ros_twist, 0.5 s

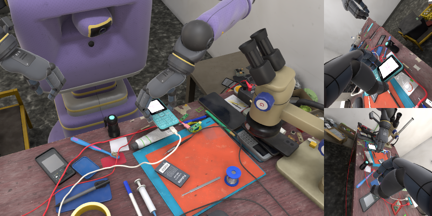R 502 -162 935, -1 0 -100, 57 82 0, 20, tips 17 23 106, 26 58 107, 7 58 107. L 593 82 862, 21 -2 -98, -8 100 -4, 47, tips 17 -10 105, 26 -72 106, 7 -72 106. Camera 1108 -126 1413, -66 28 -70, 38 92 0

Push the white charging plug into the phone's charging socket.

right_twist: {linear: {x: 0.000, y: 0.000, z: 0.001}, angular: {x: 0.00, y: 0.00, z: 0.00}}
right_gripper: {position: 0.020}
right_thumb: {thumb_x: 0.000, thumb_y: 0.000, thumb_z: 0.000}
right_index: {index_x: 0.000, index_y: 0.000, index_z: 0.000}
right_middle: {middle_x: 0.000, middle_y: 0.000, middle_z: 0.000}
left_twist: {linear: {x: 0.172, y: 0.050, z: -0.073}, angular: {x: 0.02, y: -0.16, z: 0.12}}
left_gripper: {position: 0.032}
left_thumb: {thumb_x: 0.000, thumb_y: 0.000, thumb_z: 0.000}
left_index: {index_x: 0.000, index_y: 0.000, index_z: 0.000}
left_middle: {middle_x: 0.000, middle_y: 0.000, middle_z: 0.000}
